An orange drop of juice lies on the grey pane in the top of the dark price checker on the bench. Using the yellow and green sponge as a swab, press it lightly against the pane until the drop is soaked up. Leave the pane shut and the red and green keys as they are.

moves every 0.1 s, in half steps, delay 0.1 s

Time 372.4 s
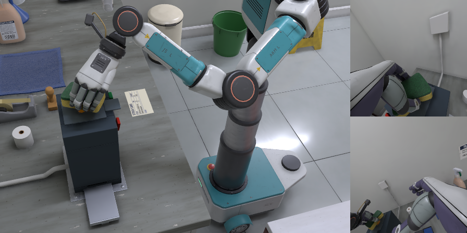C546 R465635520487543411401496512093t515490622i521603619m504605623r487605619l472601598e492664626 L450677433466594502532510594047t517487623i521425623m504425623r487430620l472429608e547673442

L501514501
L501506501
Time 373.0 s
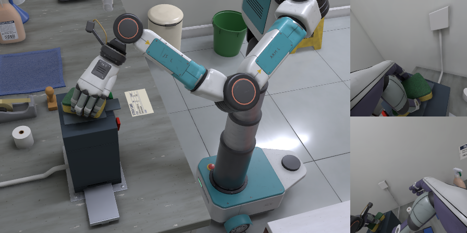C546 R465635520487543411401496512093t515490622i521603619m504605623r487605619l472601598e492664626 L450680433466594502532510594047t517487623i521425623m504425623r487430620l472429608e548674442

L501502501
L501502501
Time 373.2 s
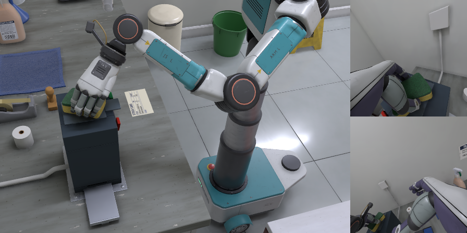C546 R465635520487543411401496512093t515490622i521603619m504605623r487605619l472601598e492664626 L450680433466594502532510594047t517487623i521425623m504425623r487430620l472429608e548674442

hold
L500502500
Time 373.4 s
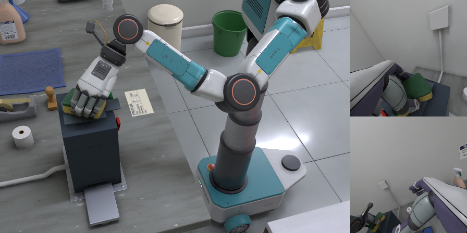C546 R465635520487543411401496512093t515490622i521603619m504605623r487605619l472601598e492664626 L450680433466594502532510594047t517487623i521425623m504425623r487430620l472429608e548675442

hold
L501502499
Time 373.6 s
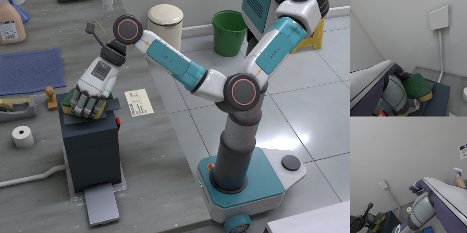C546 R465635520487543411401496512093t515490622i521603619m504605623r487605619l472601598e492664626 L450681433466594502532510594047t517487623i521425623m504425623r487430620l472429608e548675442

L503502500
L503502500
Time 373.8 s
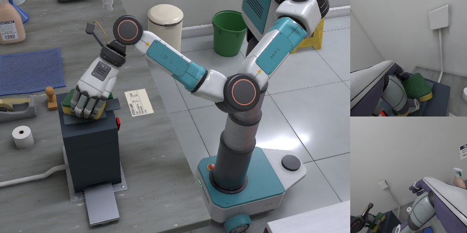C546 R465635520487543411401496512093t515490622i521603619m504605623r487605619l472601598e492664626 L450681433466594502532510594047t517487623i521425623m504425623r487430620l472429608e548675442

L500504500
hold
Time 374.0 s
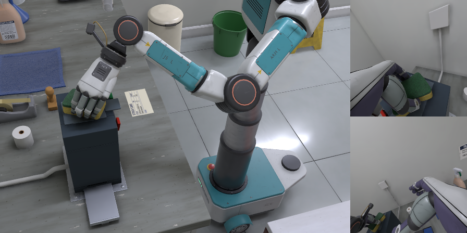C546 R465635520487543411401496512093t515490622i521603619m504605623r487605619l472601598e492664626 L450681433466594502532510594047t517487623i521425623m504425623r487430620l472429608e548675442

L501502501
hold
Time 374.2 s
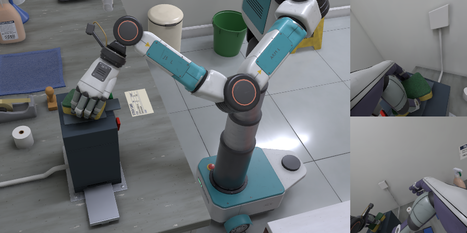C546 R465635520487543411401496512093t515490622i521603619m504605623r487605619l472601598e492664626 L450681433466594502532510594047t517487623i521425623m504425623r487430620l472429608e548675442

hold
L500504500
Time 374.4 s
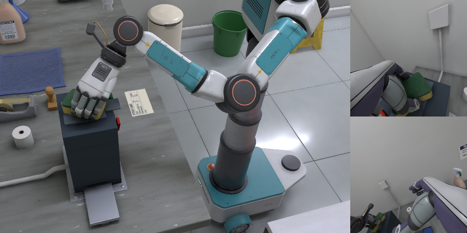C546 R465635520487543411401496512093t515490622i521603619m504605623r487605619l472601598e492664626 L450681433466594502532510594047t517487623i521425623m504425623r487430620l472429608e548675442

hold
L500504500
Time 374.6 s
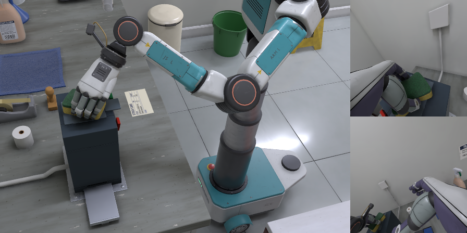C546 R465635520487543411401496512093t515490622i521603619m504605623r487605619l472601598e492664626 L450682433466594501532510594047t517487623i521425623m504425623r487430620l472429608e548675442

hold
hold
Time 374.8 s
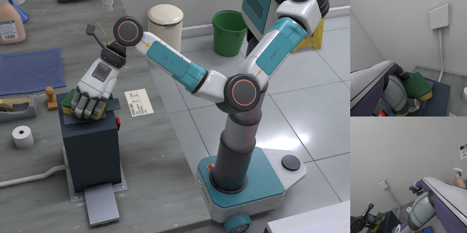C546 R465635520487543411401496512093t515490622i521603619m504605623r487605619l472601598e492664626 L450682433466594501532510594047t517487623i521425623m504425623r487430620l472429608e548675442

hold
hold
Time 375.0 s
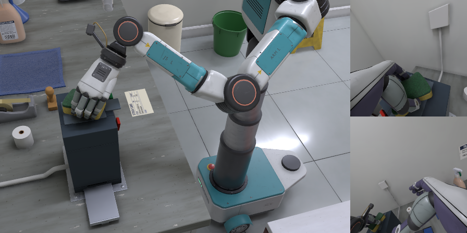C546 R465635520487543411401496512093t515490622i521603619m504605623r487605619l472601598e492664626 L450682433466594501532510594047t517487623i521425623m504425623r487430620l472429608e548675442

hold
L501500501
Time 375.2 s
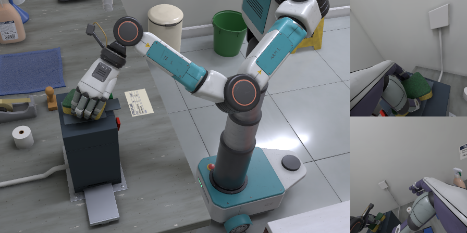C546 R465635520487543411401496512093t515490622i521603619m504605623r487605619l472601598e492664626 L450682433466594501532510594047t517487623i521425623m504425623r487430620l472429608e548675442

L501484501e500488494
L500466500
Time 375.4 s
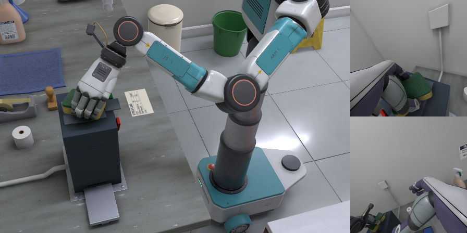C546 R465635520487543411401496512093t515490622i521603619m504605623r487605619l472601598e492664626 L450681433466594502532510594047t517487623i521425623m504425623r487430620l472429608e548674442

L500442500
L500428500
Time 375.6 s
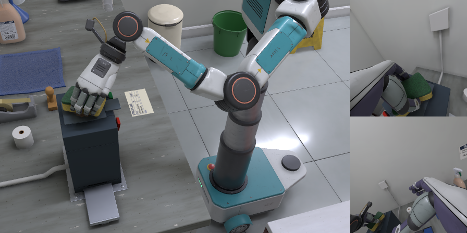C546 R465635520487543411401496512093t515490622i521603619m504605623r487605619l472601598e492664626 L450675433466594502532510594047t517487623i521425623m504425623r487430620l472429608e546671441

L500418500
L501416501
